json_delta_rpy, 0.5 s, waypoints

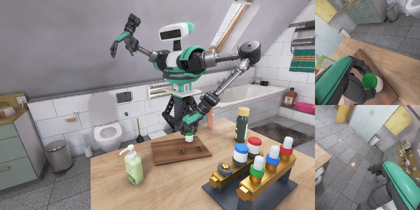R 429 32 1396, 0 0 -100, 100 0 0, 96, tips 15 -12 123, 21 106 124, 4 106 125, -13 107 122, -28 104 102. L 225 416 968, 1 0 -100, -87 50 -1, 36, tips 15 -21 124, 24 -72 126, 6 -71 125, -10 -40 63, -21 -39 56. Base. Camera 678 972 1393, -41 -85 -34, -89 46 -7

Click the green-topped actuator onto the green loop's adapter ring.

{"right": {"position": {"x": 0.0, "y": -0.2, "z": 0.0}}, "left": {"position": {"x": 0.4, "y": 1.7, "z": 51.7}, "rotation": {"roll": 0.0, "pitch": 0.0, "yaw": 0.3}, "grip": 0.22, "thumb": {"thumb_x": 0.8, "thumb_y": -10.4, "thumb_z": -2.0}, "index": {"index_x": -1.7, "index_y": 8.7, "index_z": -1.5}, "middle": {"middle_x": -0.3, "middle_y": 5.7, "middle_z": -1.0}, "ring": {"ring_x": 0.1, "ring_y": -0.5, "ring_z": -5.2}, "little": {"little_x": -0.3, "little_y": -1.3, "little_z": -4.0}}, "base": {"forward": 0.1, "left": 0.1, "turn_left": 0.0}}
